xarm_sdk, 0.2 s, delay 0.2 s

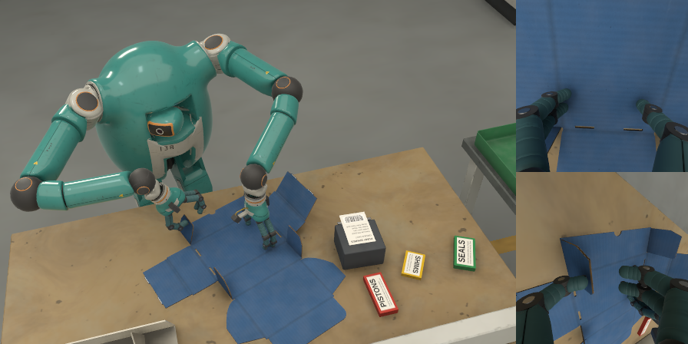R 406 -101 926, 9 49 -87, -1 87 49, 38, tips 0 -27 130, 12 29 131, -12 29 131. L 529 48 868, 1 0 -100, -100 0 -1, 95, tips 0 58 145, 12 -51 146, -12 -57 146. Base. Camera 1487 -505 2180, -62 37 -69, 55 83 -5
right.set_servo_cartesian([405.8, -100.8, 925.5, 150.7, 5.0, 178.1])
right.set_gripper_position(259)
right.move_thumb(0.0, -26.6, 129.7)
right.move_index(11.5, 29.1, 130.6)
right.move_middle(-11.5, 28.9, 130.7)
left.set_servo_cartesian([529.3, 48.2, 868.1, -179.4, -0.1, -89.8])
left.set_gripper_position(642)
left.move_thumb(0.0, 58.3, 145.0)
left.move_index(11.5, -50.9, 146.0)
left.move_middle(-11.5, -57.0, 146.4)
base.move(0.0, 0.0, 0.0)

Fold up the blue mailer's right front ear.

right.set_servo_cartesian([407.5, -52.6, 879.4, 164.4, 5.4, 179.4])
right.set_gripper_position(293)
right.move_thumb(0.0, -31.4, 131.0)
right.move_index(11.5, 29.3, 130.9)
right.move_middle(-11.5, 28.9, 131.0)
left.set_servo_cartesian([528.4, 48.5, 853.3, -180.4, 0.0, -89.8])
left.set_gripper_position(627)
left.move_thumb(0.0, 53.8, 145.9)
left.move_index(11.5, -53.4, 146.1)
left.move_middle(-11.5, -57.8, 146.8)
base.move(0.0, -0.1, 0.0)
